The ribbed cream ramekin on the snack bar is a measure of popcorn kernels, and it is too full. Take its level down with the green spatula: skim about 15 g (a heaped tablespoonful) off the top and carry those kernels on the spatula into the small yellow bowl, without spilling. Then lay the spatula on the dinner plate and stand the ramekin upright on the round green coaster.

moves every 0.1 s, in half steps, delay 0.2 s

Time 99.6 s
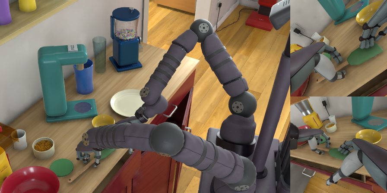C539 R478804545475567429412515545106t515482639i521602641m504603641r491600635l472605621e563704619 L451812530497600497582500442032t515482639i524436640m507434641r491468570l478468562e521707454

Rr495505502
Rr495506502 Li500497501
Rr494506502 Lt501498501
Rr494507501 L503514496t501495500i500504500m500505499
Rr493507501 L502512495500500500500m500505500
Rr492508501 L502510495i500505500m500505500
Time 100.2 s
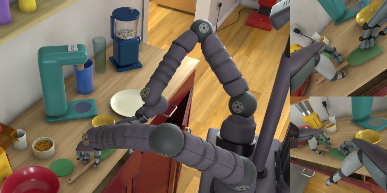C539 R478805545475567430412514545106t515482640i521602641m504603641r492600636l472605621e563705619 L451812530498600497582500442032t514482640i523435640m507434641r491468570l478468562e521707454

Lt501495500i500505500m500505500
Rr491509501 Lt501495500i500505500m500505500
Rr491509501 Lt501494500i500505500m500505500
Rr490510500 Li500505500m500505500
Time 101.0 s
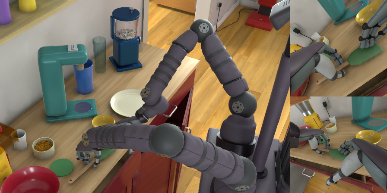C539 R478804545475567430412514545106t515482640i521602641m504603641r489601636l472605621e563705619 L451812530498600497582500442018t515480640i524447641m507447641r491468570l478468562e521707454

Lt501491499m500498500
Rr489511500 Lt501494499i499503499m500503499
Lt501490498i499508498m500506498r500500498l500500498
Lt501486496i498511496m499508496r500500496l500500497
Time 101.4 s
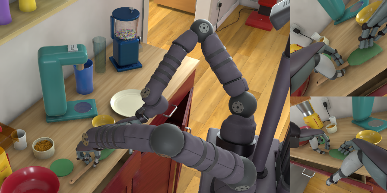C539 R478804545475567430412513545106t515482640i521602641m504603641r488602636l472605621e563705619 L451812530498600497582500442015t514477641i524447641m507446641r491468570l478468562e521707454

R499512498 Lt502483495m499506497
R495504498495502494500r489511499 L503508496t502482495r500500496l500499497
R484488499r489512499 L503504496t502482496m500505498r500499496l500499497
R473472500496504496500 L503500496l500499497
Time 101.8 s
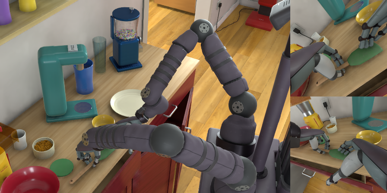C539 R478804545475567430412513545106t515482640i521602641m504603641r488602636l472605621e563704619 L451812530498600497582500442011t514476640i524450641m506450640r491468567l478468560e521707454

R456456502495506498500r492512499 L504490496r500499497l500499497
R445440501496508502500r500502500 L504480496r500499497l500499497
R430438504498510505500r508491501l501501500 L508464494
R416442506500514509500r509490501e482486460 L510452493499498503500i498509496r500499497l500499498
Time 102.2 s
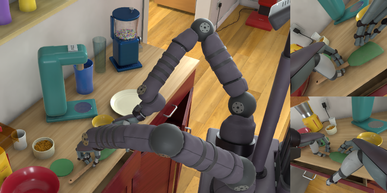C539 R474800545474566430413516547106t515482640i521602641m504603641r478614635l471605621e563701615 L451812530498600497582500442011t514476640i524450641m506449640r491467562l478467556e521707454

R399458513500520509500r506492500e463508471 L514434488496496504500
R386472519501524511500e447526479 L517418485492492506500
R376486524501528511500e435540481 L522400478487490509500r500498499l499499499
R371492524501528511500e426550481 L528388470483488511500
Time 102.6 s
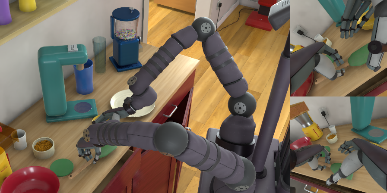C539 R461791546467565431416513552106t515482640i521602641m504603641r486605636l472606621e562697608 L452805529497600496582500443011t514476640i524450641m506449640r491465559l478466553e525703452

R367498520501528511500e421558477 L534380465479484513500
R366500513502524513500e418566474 L536376460479482515500
R366506500502520513500e414576467 L541378457475480517500
R367510488502514513500 L542380454473480518500
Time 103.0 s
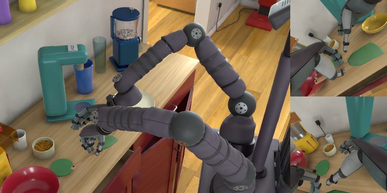C539 R440788551454563437424509564106t515482640i521602641m504603641r487603636l472606621e552703605 L455788524492599488586501448011t514476640i524450641m506449640r491463558l477465552e537693453

R372514477502508513500 L542386454473480518500
R383520471502504513500 L538396456475480517500
R407528475 L531416464480484514500
R432534480501502506500 L525438474485488510500
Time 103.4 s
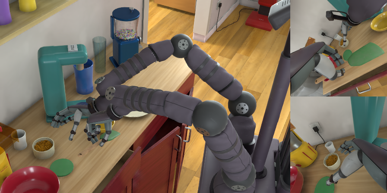C539 R417789551445560442429504570106t515482640i521602641m504603641r487603636l472606621e540714598 L461768517484595473590503458011t514476640i524450641m506449640r491463558l477465552e552684454

R460534487500502504500 L516464483492492506500
R480530492 L509482491
R493522495 L504494494498498501500
hold
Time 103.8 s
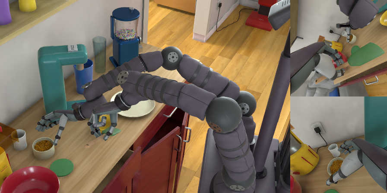C539 R404793548443558442430501571106t515482640i521602641m504603641r487603636l472606621e531724592 L465757512480591463593506464011t514476640i524450641m506449640r491463558l477465552e559681454

hold
hold
hold
hold
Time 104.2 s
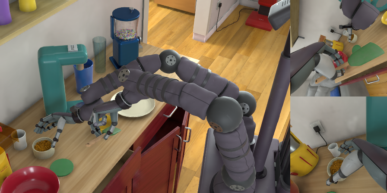C539 R402795547442558442430500571106t515482640i521602641m504603641r487603636l472606621e530726591 L465756512480591462594506465011t514476640i524450641m506449640r491463558l477465552e559681454

hold
R507504496
R508504498
hold
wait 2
